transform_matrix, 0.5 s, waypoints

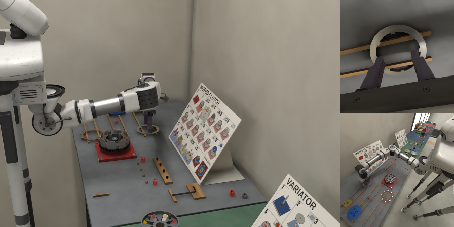R 696 323 35, 0 -1 -100, 0 -100 1, 50. Base. Camera 229 -1472 903, 28 87 -40, 95 -30 3
matrix: 1.000 -0.002 0.000 0.696 -0.002 -1.000 -0.010 0.323 0.000 0.010 -1.000 0.035; gripper: 0.050
base: 0.000 0.000 0.000

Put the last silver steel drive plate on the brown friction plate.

matrix: 1.000 -0.011 0.002 0.696 -0.011 -1.000 -0.008 0.321 0.002 0.008 -1.000 0.021; gripper: 0.063
